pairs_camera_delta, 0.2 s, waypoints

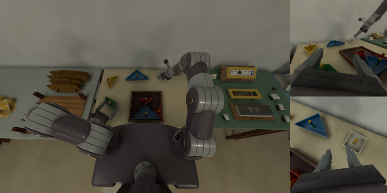R 135 -173 921, -34 0 94, 81 -51 29, 46. L -246 66 774, 50 -72 48, 86 49 -16, 94. Base. Camera 837, 0 -48 -88

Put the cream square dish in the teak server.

R: position x=+26 y=-32 z=+22 rotation rx=+0.4 ry=+2.1 rz=+3.7 | L: position x=+0 y=+1 z=+0 rotation rx=+0.1 ry=+0.0 rz=+0.0 | base forward=+1 left=+1 turn_left=+0.0
